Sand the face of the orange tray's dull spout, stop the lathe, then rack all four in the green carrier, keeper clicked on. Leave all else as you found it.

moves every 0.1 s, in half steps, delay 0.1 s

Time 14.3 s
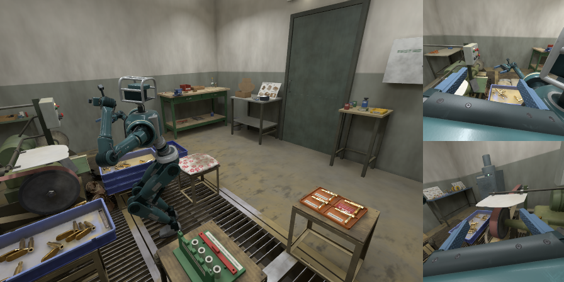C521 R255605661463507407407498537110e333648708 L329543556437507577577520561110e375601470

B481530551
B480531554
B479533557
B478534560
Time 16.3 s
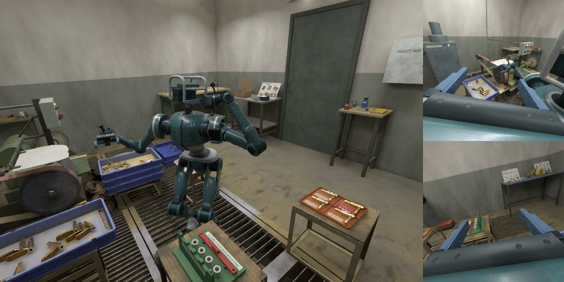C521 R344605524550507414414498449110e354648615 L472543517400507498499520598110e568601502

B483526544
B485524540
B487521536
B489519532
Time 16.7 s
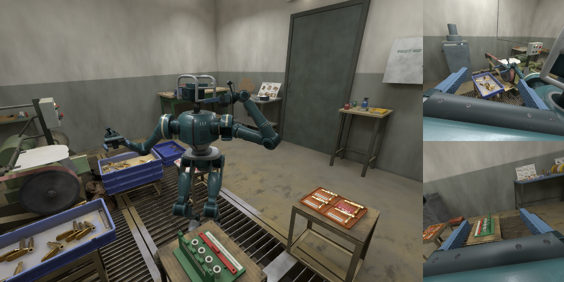C521 R365605513561507421421498439110e363648605 L493543523401507485487520597110e589601519

B491516528
B492513523
B494510517
B496508512
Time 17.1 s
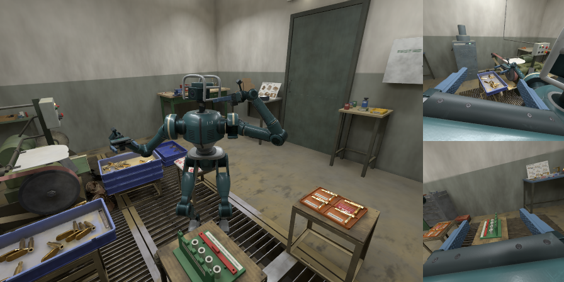C521 R379605508567507426426498433110e369648600 L505543528403507477479520596110e600601530

B497505507
hold
hold
hold
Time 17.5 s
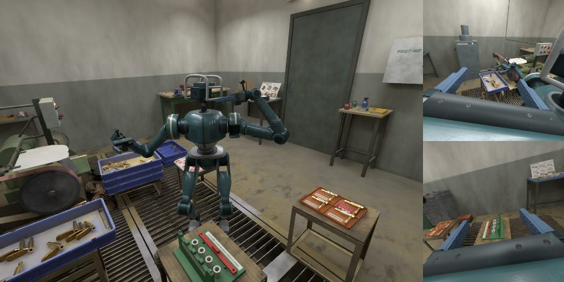C521 R382605507568507427427498431110e370648599 L508543529403507476477520595110e602601532

hold
hold
hold
hold
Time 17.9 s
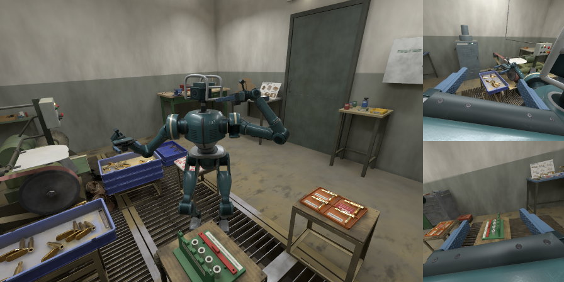C521 R382605507568507427427498431110e370648599 L508543529403507476477520595110e602601532

hold
hold
hold
L499500498
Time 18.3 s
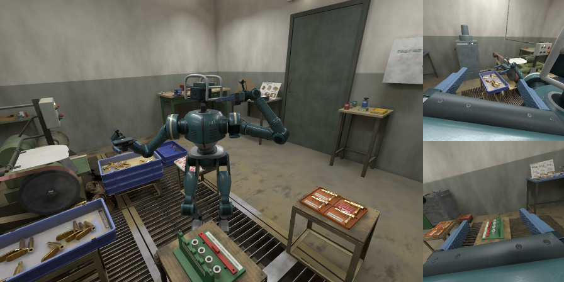C521 R382605507568507427427498431110e370648599 L508543529403507476477520595110e602601532

L499504490504496499500
L500512475509492497500
L502524455517486494500
L503536434525478492500
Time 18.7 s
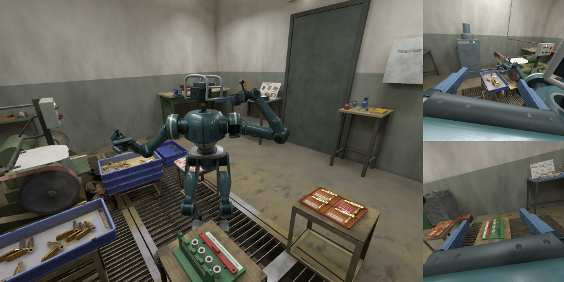C521 R382605507568507427427498431110e370648599 L508545525404510472474516595110e603601533

L508548415532472489500
L516560402538466487500
L527576392542458486500e516488522
L544590384544450486500e517488526
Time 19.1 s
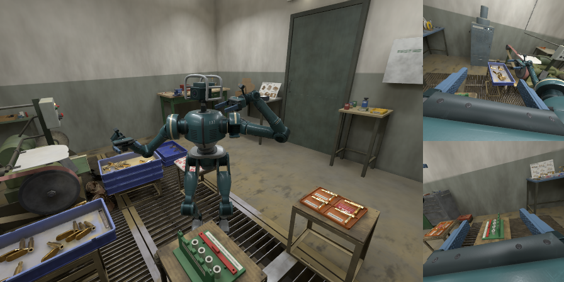C521 R382605507568507427427498432110e370648599 L510557506414527457454496589110e606599537

L563604384546444485500e518490528
L581618389547440484500e519488532
L599626400547436482500e519488532
L615630414545432483500e516490530
